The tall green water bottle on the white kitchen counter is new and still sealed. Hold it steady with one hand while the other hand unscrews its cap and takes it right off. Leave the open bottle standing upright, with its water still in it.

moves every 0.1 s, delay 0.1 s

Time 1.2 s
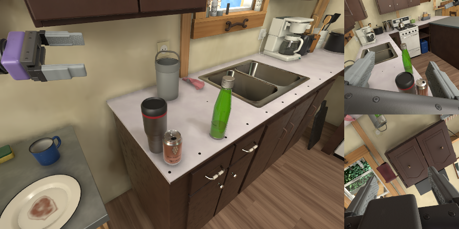C537 R608518310430508571431468435094e631574215 L448527349594507533528538412094e368567265

hold
R500500500497500503500 L508502501500499499500
R500500500493501507500 L519506504500497498500
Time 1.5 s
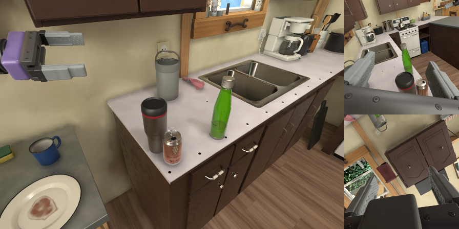C537 R608518310430508571431468435094e631574215 L448527349594507533528538412094e368567265

R500500500487502513500 L537513506500495496500
R501500500482502518500 L552519508500493494500
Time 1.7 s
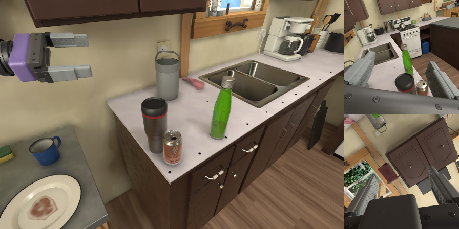C537 R608518310430508571432461437094e631574215 L452529350593506535531538413094e368567265

R501500500478503522500 L562524509500491493500
R500500500477503523500 L565527509499490493500
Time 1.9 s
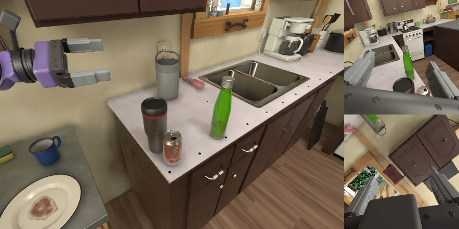C537 R608518310430508571437447443094e631574215 L462532351592502539536537414094e369566266

R500500500476503524500 L565529508498489493500
R500500500476503524500 L565530506497489493500
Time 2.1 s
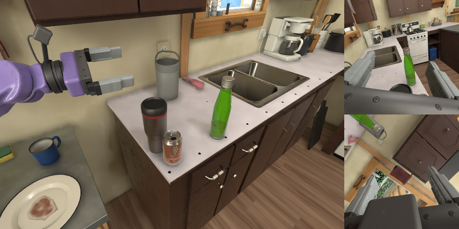C537 R608518310430509571445431453094e631574215 L473537353590499545542534416094e370564268

R500500500476503524500 L565531505496488493500
R500500500476503524500 L564533505496488493500
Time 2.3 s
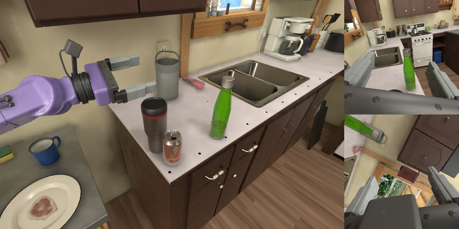C537 R608518310430508571455418465094e631574215 L484542354586496550549531418094e373559272

R500500500476503524500 L562535506495487494500
R500500499476502524500 L560538507494486495500e561445535
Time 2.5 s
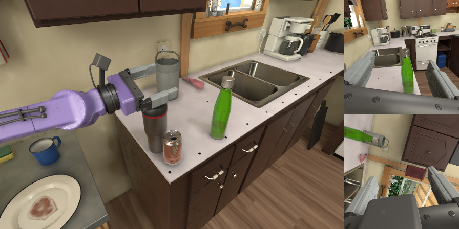C537 R608518310430509571467408479094e631574215 L496547355582494556556526421094e378550277

R500500500476502524500 L559540508492485495500e572450537
R500500500476503524500 L558542508491485496500e581460537
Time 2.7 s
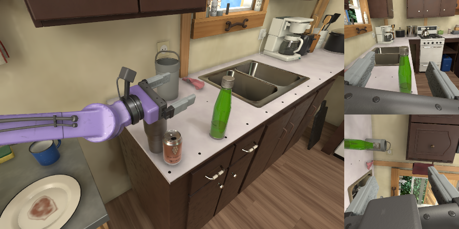C537 R608518310430509571481402493094e631574215 L506554356577494563563522425094e387541283

R501500500476503524500 L556544510491484496500e586472535
R500500500476503523500 L554547511490482497500
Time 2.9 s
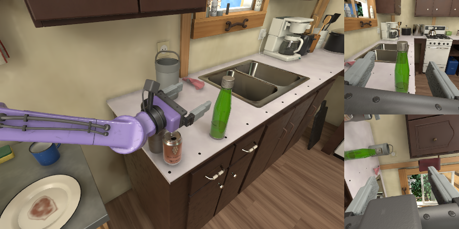C537 R608518310430508571496400508094e631574215 L516561358571496570570516430094e400534290

R500500500476503524500 L550551514489480497500
R499500500476503524500 L547553516487479498500
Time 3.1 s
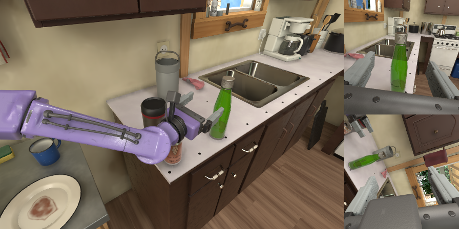C537 R608518310430509571510403522094e631574215 L525569360563499577577510437094e416530295

R500500500478503523500 L540554519487479499500
R500499500479502521500 L533552520487479500500
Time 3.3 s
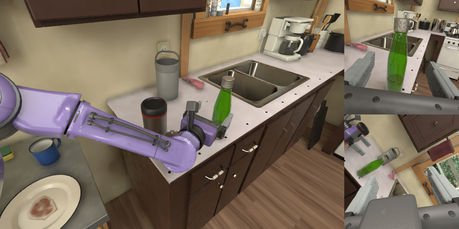C537 R608518310430508571525410535094e631574215 L533578363553504584584505447094e431530300

R499499500483502517500 L523545518489481501500
R499499500487501512500 L514534515491485501500
